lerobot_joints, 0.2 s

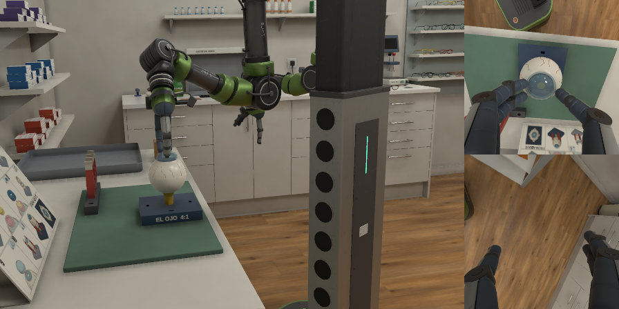R joints 0 7 87 0 -110 0, 538 -222 59, 42 0 -91, 91 0 42, 126, tips 0 -75 146, 12 74 147, -12 74 147. L joints 82 -11 127 -37 -97 -123, 63 544 188, 0 0 -100, -86 51 0, 43, tips 0 30 146, 12 -30 147, -12 -30 147. Torso joints 789. Base. Camera -913 1221 448, 71 -66 -23, -68 -73 -2
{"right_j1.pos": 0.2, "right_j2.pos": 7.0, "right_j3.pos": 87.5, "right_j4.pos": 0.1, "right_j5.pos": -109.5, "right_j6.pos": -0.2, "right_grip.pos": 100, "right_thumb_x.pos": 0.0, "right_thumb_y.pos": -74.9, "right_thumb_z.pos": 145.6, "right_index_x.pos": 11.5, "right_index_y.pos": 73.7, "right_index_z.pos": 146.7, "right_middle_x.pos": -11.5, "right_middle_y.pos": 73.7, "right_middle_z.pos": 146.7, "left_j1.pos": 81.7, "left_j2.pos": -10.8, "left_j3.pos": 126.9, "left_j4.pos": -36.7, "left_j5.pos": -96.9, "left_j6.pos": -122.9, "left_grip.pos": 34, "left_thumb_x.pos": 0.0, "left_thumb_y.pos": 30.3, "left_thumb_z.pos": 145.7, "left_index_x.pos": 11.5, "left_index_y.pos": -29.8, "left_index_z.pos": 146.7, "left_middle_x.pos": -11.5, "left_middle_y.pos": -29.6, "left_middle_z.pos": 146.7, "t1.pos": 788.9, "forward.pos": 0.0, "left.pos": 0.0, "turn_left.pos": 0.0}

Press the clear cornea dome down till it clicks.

{"right_j1.pos": 0.2, "right_j2.pos": 7.0, "right_j3.pos": 87.4, "right_j4.pos": 0.1, "right_j5.pos": -109.5, "right_j6.pos": -0.2, "right_grip.pos": 100, "right_thumb_x.pos": 0.0, "right_thumb_y.pos": -74.8, "right_thumb_z.pos": 145.6, "right_index_x.pos": 11.5, "right_index_y.pos": 73.6, "right_index_z.pos": 146.8, "right_middle_x.pos": -11.5, "right_middle_y.pos": 73.6, "right_middle_z.pos": 146.8, "left_j1.pos": 81.7, "left_j2.pos": -10.9, "left_j3.pos": 126.9, "left_j4.pos": -36.8, "left_j5.pos": -96.9, "left_j6.pos": -122.9, "left_grip.pos": 30, "left_thumb_x.pos": 0.0, "left_thumb_y.pos": 27.3, "left_thumb_z.pos": 144.6, "left_index_x.pos": 11.5, "left_index_y.pos": -27.0, "left_index_z.pos": 146.9, "left_middle_x.pos": -11.5, "left_middle_y.pos": -26.8, "left_middle_z.pos": 146.8, "t1.pos": 788.9, "forward.pos": 0.1, "left.pos": 0.0, "turn_left.pos": 0.0}
